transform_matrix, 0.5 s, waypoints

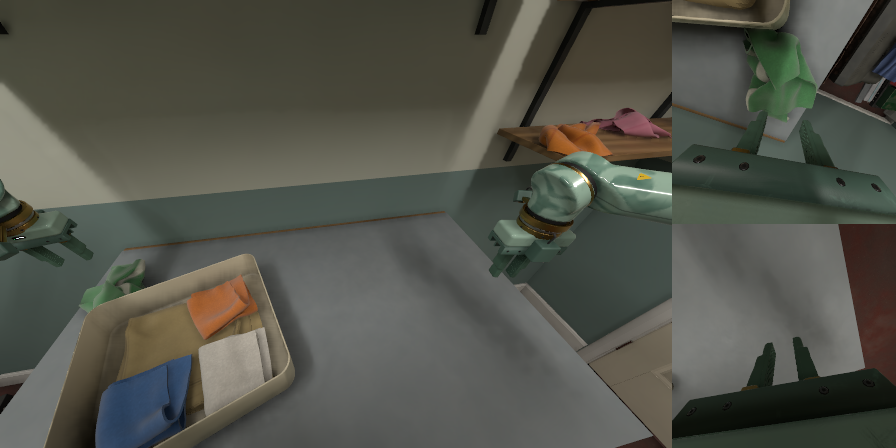R 453 -355 178, 0 0 -100, -1 -100 0, 26. L 502 617 162, 16 4 -99, -34 94 -2, 46. Base. Head 0 40. Camera 153 0 558, 77 0 -64, 0 -100 0
right matrix: 1.000 -0.008 0.000 0.453 -0.008 -1.000 0.000 -0.355 0.000 0.000 -1.000 0.178; gripper: 0.026
left matrix: -0.925 -0.343 0.165 0.502 -0.341 0.939 0.039 0.617 -0.168 -0.020 -0.986 0.162; gripper: 0.046
base: 0.000 0.000 0.000
head: 0.001 0.698

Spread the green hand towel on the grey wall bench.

left matrix: -0.856 -0.069 0.512 0.507 -0.078 0.997 0.003 0.691 -0.511 -0.037 -0.859 0.088; gripper: 0.047
